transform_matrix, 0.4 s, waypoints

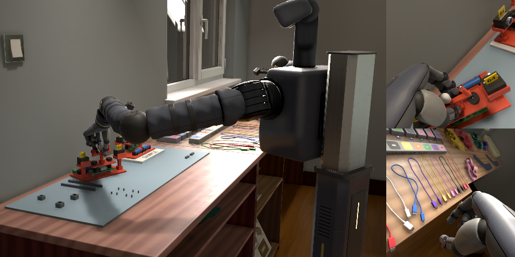R 572 -498 211, -4 -8 -100, 81 -59 1, 13, tips 15 27 124, 15 66 126, 7 44 74, -10 40 66, -22 39 60. L 661 368 101, 5 -13 -99, -99 -10 -3, 17, tips 15 -29 124, 25 -62 126, 6 -62 125, -10 -42 57, -22 -41 52. Base. Camera -817 1217 551, 73 -65 -21, -66 -75 2
right matrix: 0.586 0.810 -0.042 0.572 0.806 -0.587 -0.079 -0.498 -0.089 0.012 -0.996 0.211; gripper: 0.013; thumb: 0.015 0.027 0.124; index: 0.015 0.066 0.126; middle: 0.007 0.044 0.074; ring: -0.010 0.040 0.066; little: -0.022 0.039 0.060
left matrix: 0.097 -0.994 0.045 0.661 -0.987 -0.102 -0.125 0.368 0.129 -0.032 -0.991 0.101; gripper: 0.017; thumb: 0.015 -0.029 0.124; index: 0.025 -0.062 0.126; middle: 0.006 -0.062 0.125; ring: -0.010 -0.042 0.057; little: -0.022 -0.041 0.052
base: 0.000 0.000 0.000

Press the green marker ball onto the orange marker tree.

right matrix: 0.585 0.810 -0.042 0.572 0.806 -0.587 -0.079 -0.499 -0.089 0.013 -0.996 0.211; gripper: 0.011; middle: 0.006 0.044 0.074; little: -0.021 0.039 0.060
left matrix: 0.097 -0.994 0.047 0.661 -0.987 -0.102 -0.125 0.368 0.129 -0.034 -0.991 0.152; gripper: 0.025; thumb: 0.015 -0.026 0.124; index: 0.024 -0.067 0.125; middle: 0.006 -0.067 0.125; ring: -0.010 -0.041 0.064; little: -0.021 -0.039 0.058
base: 0.000 0.000 0.001
